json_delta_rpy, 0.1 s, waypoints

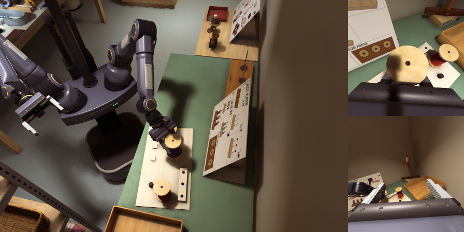R 432 -220 399, 94 32 -7, 32 -94 -9, 110. L 654 161 147, 66 13 -74, 19 -98 0, 53. Camera 1125 -69 1089, -52 28 -81, 54 84 -6

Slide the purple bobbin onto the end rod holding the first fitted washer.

{"right": {"position": {"x": 0.1, "y": -0.5, "z": 0.0}, "rotation": {"roll": 0.0, "pitch": 0.0, "yaw": -0.1}}, "left": {"position": {"x": -16.8, "y": 44.9, "z": 27.0}, "rotation": {"roll": 0.0, "pitch": 0.0, "yaw": 3.0}, "grip": 0.39}}
